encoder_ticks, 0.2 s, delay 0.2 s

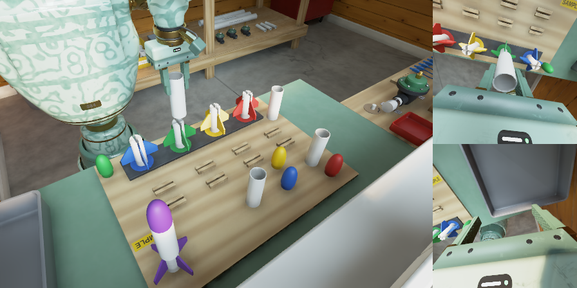R joints 115 51 -101 106 -114 108 -161, 478 -254 249, 0 0 -100, 0 -100 0, 110. L joints 138 54 -122 134 134 -90 107, 357 221 250, -1 0 -100, 15 -99 0, 39. Torso joints 305. Base. Camera 910 68 620, -63 30 -71, 43 90 1
3354,2633,894,3253,748,3274,215,110,3613,2662,658,3570,3570,1020,3264,39,305,0,0,2048

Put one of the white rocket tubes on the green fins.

3354,2633,894,3253,748,3274,215,110,3566,2666,639,3626,3472,1065,3311,29,305,0,0,2048
